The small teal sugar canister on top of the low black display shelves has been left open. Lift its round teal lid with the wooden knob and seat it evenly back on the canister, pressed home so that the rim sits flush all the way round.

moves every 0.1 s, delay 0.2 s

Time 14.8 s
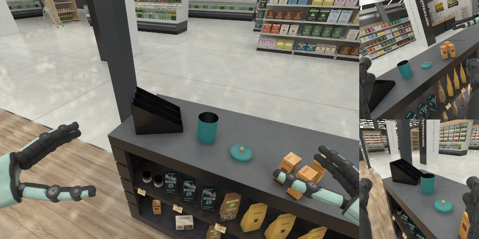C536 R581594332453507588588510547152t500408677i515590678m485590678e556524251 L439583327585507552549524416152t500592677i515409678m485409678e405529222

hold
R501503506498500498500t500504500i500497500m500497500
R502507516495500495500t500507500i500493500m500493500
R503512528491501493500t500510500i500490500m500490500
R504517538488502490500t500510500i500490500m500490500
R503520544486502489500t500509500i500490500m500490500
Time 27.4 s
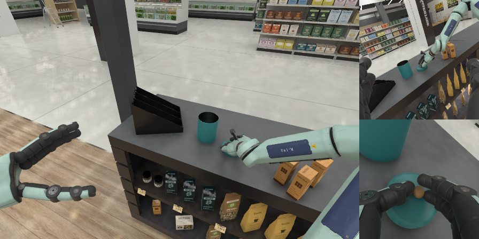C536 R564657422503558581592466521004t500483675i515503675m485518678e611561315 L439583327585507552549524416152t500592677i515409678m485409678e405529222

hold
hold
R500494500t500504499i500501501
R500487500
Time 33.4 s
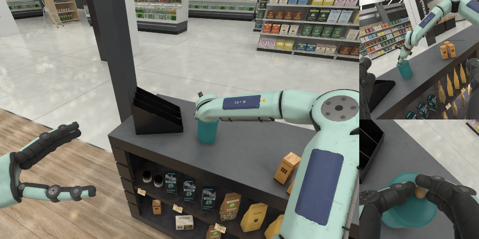C536 R535627446513558580591461513014t500480675i515508675m485526678e587557333 L439583327585507552549524416152t500592677i515409678m485409678e405529222

R502485498501502500500t500472500i500518501m500510500
R507476495502504499500t500475499i500515501m500511500e498488488
R513468491504505499500t500494500i500513500m500511500e499484481
R520466486504505499500t500505501m500507500e500479473
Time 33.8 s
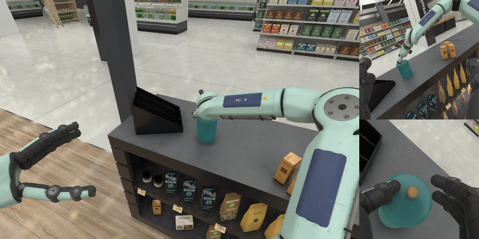C536 R535622446514557581592461511064t500449676i515533678m485537678e586553330 L439583327585507552549524416152t500592677i515409678m485409678e405529222

R524469484503504499500t500510502m500502500
R523477484502504499500t500508501
R518484487502503500500t500505500
R510492493
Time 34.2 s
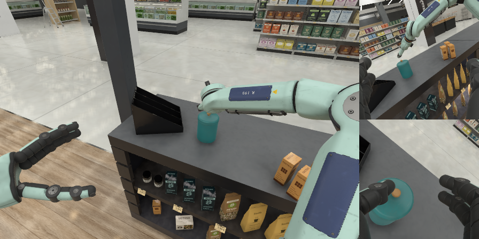C536 R544608440520552583591460503071t500451677i515544678m485545678e586544317 L439583327585507552549524416152t500592677i515409678m485409678e405529222

hold
hold
hold
hold
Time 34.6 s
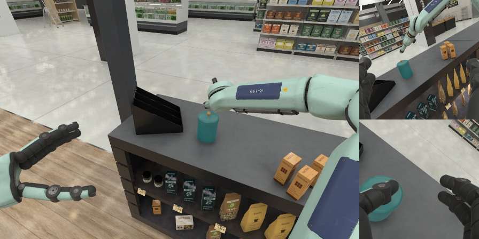C536 R548605437522551583592460501068t500454676i515544678m485545678e585542314 L439583327585507552549524416152t500592677i515409678m485409678e405529222

hold
hold
hold
hold
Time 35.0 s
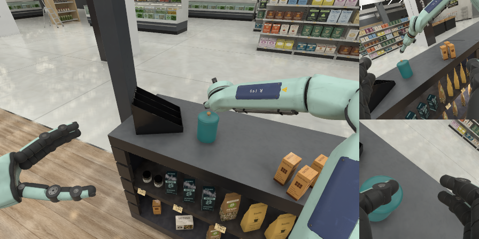C536 R548605437522551583592460501067t500454676i515544678m485545678e585542314 L439583327585507552549524416152t500592677i515409678m485409678e405529222

hold
hold
hold
hold
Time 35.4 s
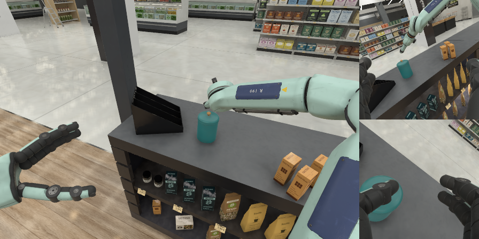C536 R548605437522551583592460501067t500454676i515544678m485545678e585542314 L439583327585507552549524416152t500592677i515409678m485409678e405529222

done
